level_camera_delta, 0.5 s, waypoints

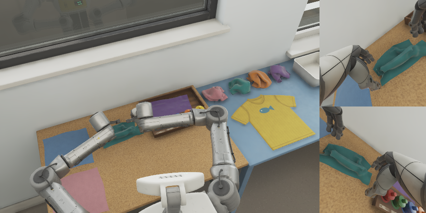R -142 1248 1032, 2 100 -5, -38 5 92, 75, tips 11 5 134, 25 97 136, 7 97 135, -11 97 132. L -319 1247 978, 2 100 -5, 38 -5 -93, 75, tips 11 -5 134, 25 -96 135, 7 -97 135, -12 -97 132. Base. Camera 1338, -1 73 68, 100 2 0

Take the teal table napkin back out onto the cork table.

R506486485498500499499t500500500i500500500m500500500r500500500 L507487482498500499501t500501500i499499500m500500501r500500501 B500500500
